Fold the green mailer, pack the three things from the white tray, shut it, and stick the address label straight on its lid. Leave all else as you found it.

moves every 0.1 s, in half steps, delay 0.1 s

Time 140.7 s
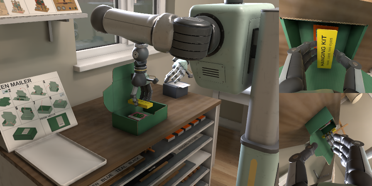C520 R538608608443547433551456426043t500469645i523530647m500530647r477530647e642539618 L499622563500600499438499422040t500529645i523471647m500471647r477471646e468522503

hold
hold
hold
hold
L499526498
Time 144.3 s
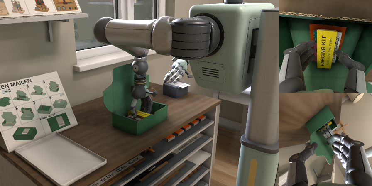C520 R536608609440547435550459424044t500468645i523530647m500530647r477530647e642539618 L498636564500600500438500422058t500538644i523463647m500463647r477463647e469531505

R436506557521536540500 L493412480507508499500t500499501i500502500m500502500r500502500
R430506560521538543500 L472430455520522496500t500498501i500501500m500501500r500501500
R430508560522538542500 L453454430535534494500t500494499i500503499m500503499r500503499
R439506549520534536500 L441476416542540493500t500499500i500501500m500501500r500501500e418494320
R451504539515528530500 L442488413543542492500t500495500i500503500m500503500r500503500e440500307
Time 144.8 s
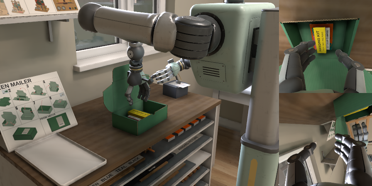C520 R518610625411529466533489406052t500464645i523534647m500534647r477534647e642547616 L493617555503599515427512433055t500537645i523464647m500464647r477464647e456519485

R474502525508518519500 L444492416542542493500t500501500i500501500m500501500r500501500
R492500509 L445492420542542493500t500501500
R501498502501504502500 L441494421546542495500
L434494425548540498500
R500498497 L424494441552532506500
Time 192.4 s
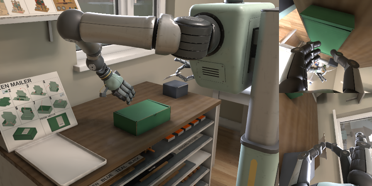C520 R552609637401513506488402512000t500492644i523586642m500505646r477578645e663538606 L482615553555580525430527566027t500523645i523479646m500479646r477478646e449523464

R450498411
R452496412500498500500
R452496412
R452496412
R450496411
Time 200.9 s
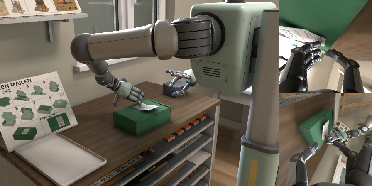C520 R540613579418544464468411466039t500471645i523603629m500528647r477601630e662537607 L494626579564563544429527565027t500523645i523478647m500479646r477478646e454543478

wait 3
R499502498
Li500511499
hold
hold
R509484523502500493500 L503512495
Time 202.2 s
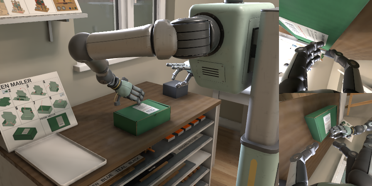C520 R546605594425557466456419461039t500471645i523603629m500528647r477601630e667530603 L494625578563564544428526565027t500523645i523488646m500479646r477478646e453542476

R512478529 L521496472488504510500i500491500
R502494509 L527498464485506513500i500493500
L530498461482506513500
L529498463482506513500
L519500473488504510500
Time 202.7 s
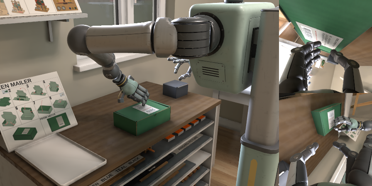C520 R549600601431564467451424457039t500471645i523603629m500528647r477601630e668528602 L500624570558575533428527564027t500523645i523479646m500479646r477478646e453535477

L510502484492502506500
R500498497 L504510489
L503516495
L502520496
L502520499
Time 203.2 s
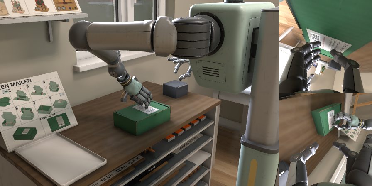C520 R549600601431564467451424457039t500471645i523603629m500528647r477601630e668528602 L503626566554580527428527564027t500523645i523479646m500479646r477478646e453534479

L502518496
L502512493t500503502
L503498492t500504502
L503482492t500505503i500500501
L503478495
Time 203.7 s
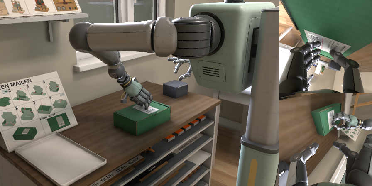C520 R549600601431564467451424457039t500471645i523603629m500528647r477601630e668528602 L503627567554580527428527564025t500521644i523478646m500479646r477478646e453534479

L505482493t500501500
L509492489e498490501
L511498488t500499499
L511502488
L508506491
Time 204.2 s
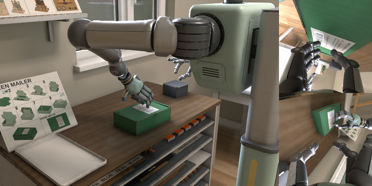C520 R549600601431564467451424457039t500471645i523603629m500528647r477601630e668528602 L505624565554580527428527564027t500524645i523478647m500479646r477478646e453532478

L505510493
L502516496
L500520497
L500520497
L500518494
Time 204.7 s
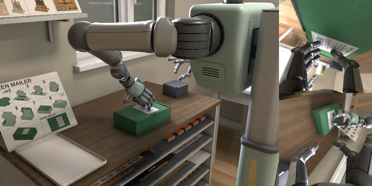C520 R549600601431564467451424457039t500471645i523603629m500528647r477601630e668528602 L506627564554580527428527564026t500522644i523478647m500479646r477478646e453534478

L503512492
L503496492t500503502
L503482492t500504502
L503478495t500503502
L505482493t500501500
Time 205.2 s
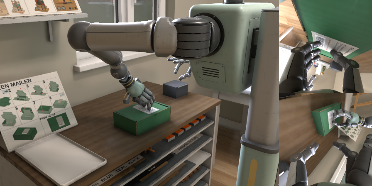C520 R549600601431564467451424457039t500471645i523603629m500528647r477601630e668528602 L506626564554580527428527564027t500523645i523478647m500479646r477478646e452533477

L508490491t500499500
L509496489
L509502489
L508506491
L505512493
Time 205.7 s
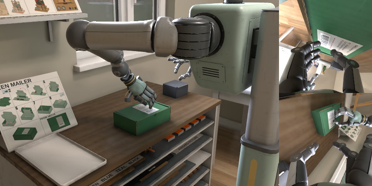C520 R549600601431564467451424457039t500471645i523603629m500528647r477601630e668528602 L508624562554580527428527564027t500523645i523478647m500479646r477478646e452532476

L502516496
L500520497
L500520497
L503516495
Lt500503501
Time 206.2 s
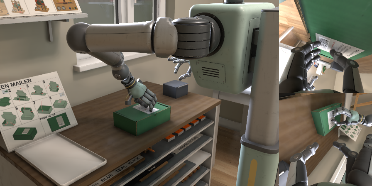C520 R549600601431564467451424457039t500471645i523603629m500528647r477601630e668528602 L508627562554580528428526564024t500520644i523478647m500479646r477478646e452535476

Lt500504501
Lt500505501
L503514492t500506502i500501500
hold
Lt500506503
Lt500507503
hold
R500498497 Lt500508503
Lt500509503
hold
Lt500510503
hold
L503500492t500511503
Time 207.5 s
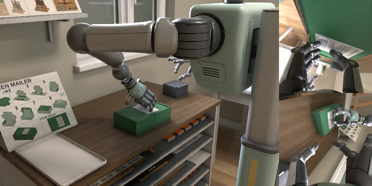C520 R549600601431564467451424457039t500471645i523603629m500528647r477601630e668528602 L508627562554580528428526564024t500521644i523478647m500479646r477478646e452535476

L503474492
L494452490t500514503i500497500m500496501r500497501e494466490
L483438480503498500500t500507500i500493500m500494500r500494500
R500496494502500499500 L464442455510492502500t500500499m500494500
L442456426515486503500t500497498r500496500
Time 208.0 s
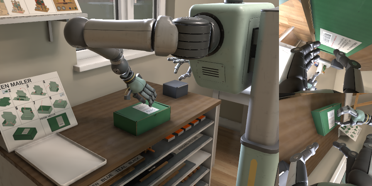C520 R549600601431564467451424457039t500471645i523603629m500528647r477601630e668528602 L507620561554580527428527564037t500532647i523478647m500477647r477477647e451529472

L424466407520482502500
L420470403521482503500t500498499e497496337
L420472403521482503500e516494340
L421470407521482503500e532504344
L421470407518482503500
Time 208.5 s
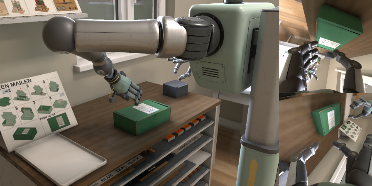C520 R549600601431564467451425457039t500471645i523603629m500528647r477601630e668528602 L487609537544574550417513555040t500530645i523472647m500472647r477473647e449526431

R502500499 L420472406520482504500
L429474413518484503500
L441478427515486503500
L460486453510492502500
L483494480
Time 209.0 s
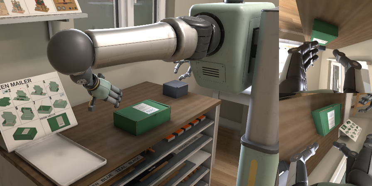C520 R549600601431564467451425457039t500471645i523603629m500528647r477601630e668528602 L466601514533565568409501542040t500530645i523472647m500472647r477473647e464531395

hold
L501500502500498500500
hold
L503498497500500500500
hold
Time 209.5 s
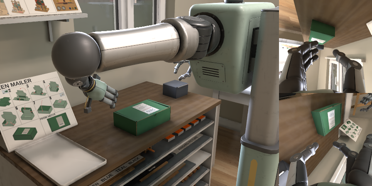C520 R549600601431564467450425457039t500471645i523603629m500528647r477601630e668528602 L464601512531564570408500540040t500530645i523472647m500472647r477473647e466531392

hold
hold
hold
hold
hold
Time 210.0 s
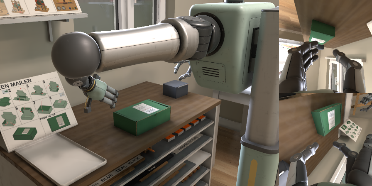C520 R549600601431564467450425457039t500471645i523603629m500528647r477601630e668528602 L464601512531564570409500541040t500530645i523472647m500472647r477473647e466531392

hold
hold
hold
hold
hold
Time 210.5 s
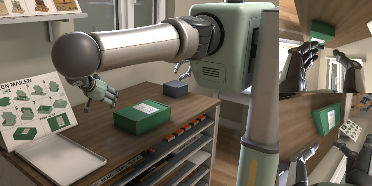C520 R549600601431564467450425457039t500471645i523603629m500528647r477601630e668528602 L464601512531564570409500541040t500530645i523472647m500472647r477473647e466531392

done
